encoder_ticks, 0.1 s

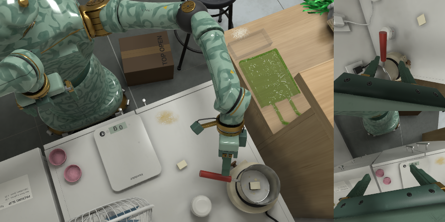R joints 152 8 -84 97 -90 118 -127, 411 28 205, 0 0 -100, 0 100 0, 110. L joints -33 127 63 68 133 -73 89, 741 408 158, 57 -19 -80, -67 46 -58, 52. Torso joints 96. Camera 798 202 997, -30 13 -95, 39 92 1
3773,2142,1094,3151,1024,3385,607,110,1674,3490,2763,2822,3562,1220,3060,52,96

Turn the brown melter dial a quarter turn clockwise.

3773,2142,1094,3151,1024,3385,606,110,1667,3382,2778,2935,3496,1312,2952,49,96
